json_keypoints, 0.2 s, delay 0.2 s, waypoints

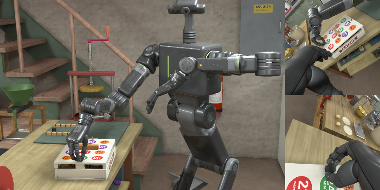R 628 -76 103, 0 0 -100, 97 23 0, 17, tips 14 31 124, 24 62 125, 6 64 125, -10 43 56, -22 42 51. L 347 149 291, 0 0 -100, -57 82 0, 96, tips 15 12 123, 21 -106 124, 4 -106 125, -13 -107 122, -28 -104 102. Base. Camera 1541 1223 740, -69 -69 -23, -71 71 -2
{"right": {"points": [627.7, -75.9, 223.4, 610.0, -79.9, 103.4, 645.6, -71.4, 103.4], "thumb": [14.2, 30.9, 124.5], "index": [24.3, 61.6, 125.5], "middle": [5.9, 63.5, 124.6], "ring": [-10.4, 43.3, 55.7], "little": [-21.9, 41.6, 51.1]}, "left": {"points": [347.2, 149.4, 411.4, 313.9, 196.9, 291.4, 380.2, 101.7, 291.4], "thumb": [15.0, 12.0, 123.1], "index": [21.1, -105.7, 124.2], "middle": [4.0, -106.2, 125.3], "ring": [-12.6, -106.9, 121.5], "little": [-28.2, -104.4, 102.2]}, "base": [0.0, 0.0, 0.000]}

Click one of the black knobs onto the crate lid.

{"right": {"points": [628.6, -74.9, 223.0, 617.3, -78.0, 103.1, 638.9, -72.8, 103.0], "thumb": [14.2, 31.9, 124.5], "ring": [-10.6, 43.7, 55.4], "little": [-21.1, 40.7, 52.1]}, "left": {"points": [347.2, 150.1, 411.3, 314.2, 197.2, 291.0, 380.5, 102.0, 291.6]}, "base": [0.2, 0.1, 0.000]}
